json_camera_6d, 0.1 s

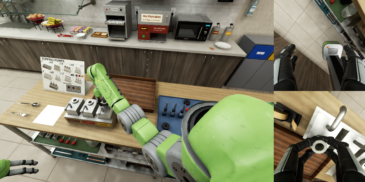R -213 76 799, -3 69 72, -93 25 -27, 5, tips 19 -11 144, 18 10 144, -18 11 144, -18 -12 144. L -511 366 497, 0 71 71, 82 -40 41, 126, tips 18 74 147, 18 -74 147, -18 -74 147, -18 74 147. Base. Head -35 45. Camera 801, 0 -71 -71
{"right": {"position": [-0.213, 0.076, 0.799], "rotation": [0.369, 0.677, -0.636, -0.929, 0.250, -0.273], "gripper": 0.005, "thumb": [0.019, -0.011, 0.144], "index": [0.018, 0.010, 0.144], "middle": [-0.018, 0.011, 0.144], "ring": [-0.018, -0.012, 0.144]}, "left": {"position": [-0.511, 0.366, 0.497], "rotation": [-0.573, -0.581, 0.578, 0.820, -0.403, 0.407], "gripper": 0.126, "thumb": [0.018, 0.074, 0.147], "index": [0.018, -0.074, 0.147], "middle": [-0.018, -0.074, 0.147], "ring": [-0.018, 0.074, 0.147]}, "base": [0.000, 0.000, 0.000], "head": [-0.611, 0.785]}

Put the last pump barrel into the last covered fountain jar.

{"right": {"position": [-0.213, 0.081, 0.804], "rotation": [0.369, 0.680, -0.634, -0.929, 0.248, -0.274], "gripper": 0.000, "thumb": [0.018, -0.005, 0.141], "index": [0.018, -0.001, 0.140], "middle": [-0.018, -0.003, 0.138], "ring": [-0.018, 0.002, 0.138]}, "left": {"position": [-0.511, 0.366, 0.497], "rotation": [-0.573, -0.581, 0.578, 0.820, -0.403, 0.407], "gripper": 0.126, "thumb": [0.018, 0.074, 0.147], "index": [0.018, -0.074, 0.147], "middle": [-0.018, -0.074, 0.147], "ring": [-0.018, 0.074, 0.147]}, "base": [0.000, 0.000, 0.000], "head": [-0.611, 0.785]}
